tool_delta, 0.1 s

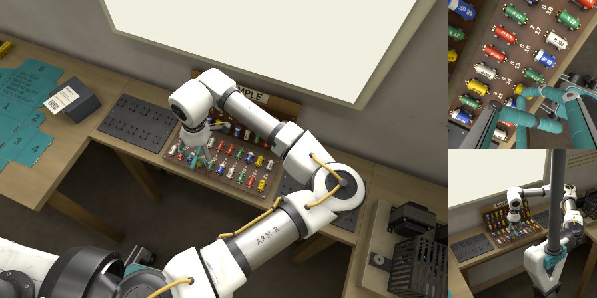R -91 838 407, -1 100 0, -40 0 -92, 32, tips 0 53 154, 5 2 197, -8 2 199. Base. Camera 873, -2 88 47, 100 2 0

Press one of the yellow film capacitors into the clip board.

R500499503500501500497t500500500i496501504m507502501 B500500500
